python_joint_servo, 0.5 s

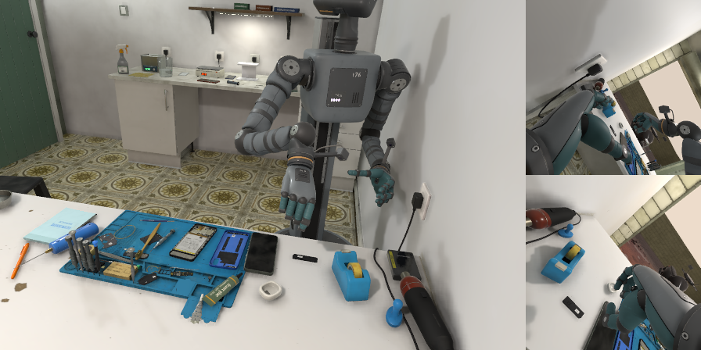R joints 35 34 -25 100 15 -81 30, 551 -255 102, 13 -16 -98, 98 -13 15, 16, tips 17 25 106, 17 68 107, 6 44 74, -10 40 66, -21 39 60. L joints -28 3 -15 115 113 -18 -18, 366 -7 115, 38 -91 16, -93 -37 7, 96, tips 15 12 123, 21 -106 124, 4 -106 125, -13 -107 122, -28 -104 102. Torso joints 565. Camera 1206 -467 558, -88 17 -43, 16 99 5
right.servo_j([0.612, 0.587, -0.443, 1.740, 0.256, -1.416, 0.519])
right.gripper.move(0.016)
right.move_thumb(0.017, 0.025, 0.106)
right.move_index(0.017, 0.068, 0.107)
right.move_middle(0.006, 0.044, 0.074)
right.move_ring(-0.010, 0.040, 0.066)
right.move_little(-0.021, 0.039, 0.060)
left.servo_j([-0.493, 0.059, -0.255, 2.006, 1.970, -0.309, -0.311])
left.gripper.move(0.096)
left.move_thumb(0.015, 0.012, 0.123)
left.move_index(0.021, -0.106, 0.124)
left.move_middle(0.004, -0.106, 0.125)
left.move_ring(-0.013, -0.107, 0.122)
left.move_little(-0.028, -0.104, 0.102)
torso.move(0.565)

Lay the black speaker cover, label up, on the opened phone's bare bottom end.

right.servo_j([0.638, 0.499, -0.454, 1.679, 0.247, -1.541, 0.730])
right.move_index(0.017, 0.068, 0.108)
right.move_ring(-0.010, 0.041, 0.066)
left.servo_j([-0.493, 0.058, -0.254, 2.005, 1.971, -0.311, -0.313])
